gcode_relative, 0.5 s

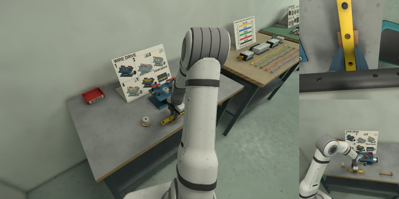R 515 -151 29, 1 0 -100, -94 -35 -1, 21. Base. Camera 4 130 696, 71 -18 -69, -24 -97 0

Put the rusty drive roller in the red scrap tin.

G91 G1 X0.2 Y0.0 Z1.6 A0.0 B0.0 C0.0 S34.0
